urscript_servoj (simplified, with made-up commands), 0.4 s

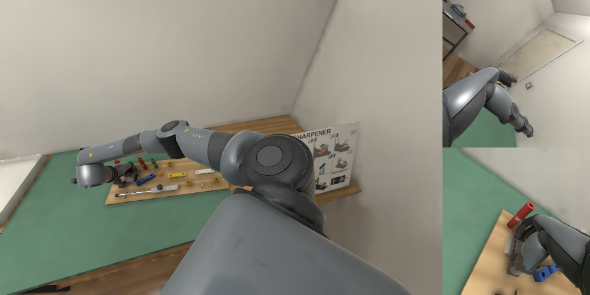R joints 68 23 -75 46 -138 79 -76, 674 -125 850, 0 1 -100, 53 -85 0, 20, tips 17 20 108, 26 69 109, 6 44 65, -13 42 58. L joints -47 80 69 136 -122 33 -39, 486 277 1347, 75 -67 -2, -66 -74 11, 96, tips 17 13 122, 29 -106 123, 6 -107 125, -18 -107 121. Torso joints 723. Base. Head -57 48. Camera 94 -66 1477, 37 -56 -74, -83 -55 0
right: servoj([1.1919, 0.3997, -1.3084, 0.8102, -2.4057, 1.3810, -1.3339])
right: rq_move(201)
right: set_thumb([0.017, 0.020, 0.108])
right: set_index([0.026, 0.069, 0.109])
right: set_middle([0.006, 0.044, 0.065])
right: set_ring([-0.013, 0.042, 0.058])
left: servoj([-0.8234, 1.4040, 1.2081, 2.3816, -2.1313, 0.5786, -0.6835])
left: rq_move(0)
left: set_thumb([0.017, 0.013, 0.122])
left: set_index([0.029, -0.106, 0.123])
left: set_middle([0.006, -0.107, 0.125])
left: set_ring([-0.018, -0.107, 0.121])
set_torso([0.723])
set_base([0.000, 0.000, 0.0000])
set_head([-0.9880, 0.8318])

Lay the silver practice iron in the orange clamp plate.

right: servoj([1.2314, 0.4707, -1.3077, 0.9260, -2.3763, 1.4583, -1.3158])
right: rq_move(241)
right: set_thumb([0.018, 0.027, 0.105])
right: set_index([0.025, 0.060, 0.105])
right: set_middle([0.006, 0.045, 0.064])
right: set_ring([-0.013, 0.042, 0.057])
left: servoj([-0.8230, 1.4039, 1.2084, 2.3826, -2.1319, 0.5794, -0.6828])
set_head([-0.9859, 0.8314])
